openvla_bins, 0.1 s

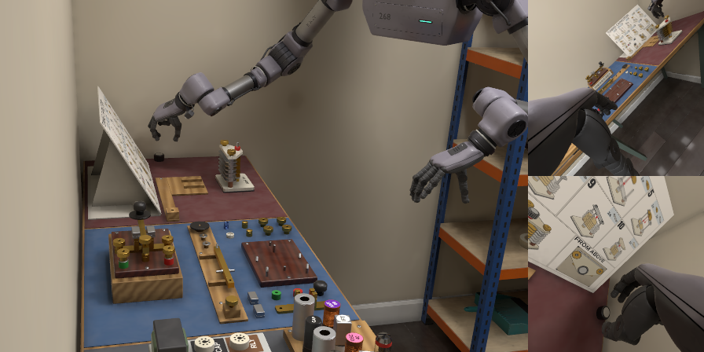R -315 -127 2110, -5 75 65, -99 -12 7, 43, tips 15 18 124, 23 75 126, 5 76 125, -11 40 66, -27 38 59. L 401 45 1487, -10 93 34, 99 10 3, 96, tips 15 12 123, 26 -105 124, 5 -106 125, -16 -106 122, -40 -102 103. Base. Camera 721, 5 -94 -34

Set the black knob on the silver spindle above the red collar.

121 132 141 134 121 125 114 128 128 128 128 128 128 128 128 128 128 128 128 128 128 128 128 128 128 128 128 128 255 128 128 128 128 128 128 128 128 128 128 128 128 128 128 128 128 128 128
